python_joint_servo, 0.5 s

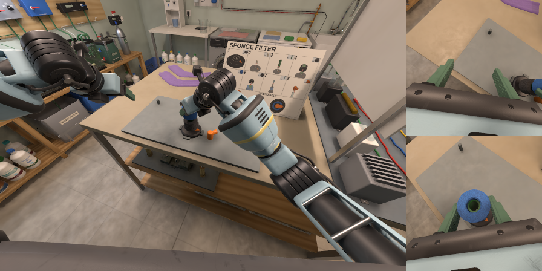R joints 85 -1 -43 87 -148 85 15, 622 77 127, 52 44 -73, 64 -77 0, 57. L joints 124 59 -84 112 -117 79 60, 594 312 192, 63 8 -77, 11 -99 -2, 80. Torso joints 395. Camera 198 4 448, 67 3 -74, 5 -100 0
right.servo_j([1.484, -0.021, -0.754, 1.517, -2.575, 1.478, 0.255])
right.gripper.move(0.057)
left.servo_j([2.163, 1.033, -1.470, 1.961, -2.047, 1.387, 1.051])
left.gripper.move(0.080)
torso.move(0.395)

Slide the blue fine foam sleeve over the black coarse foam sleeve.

right.servo_j([1.448, -0.010, -0.773, 1.514, -2.590, 1.436, 0.252])
right.gripper.move(0.051)
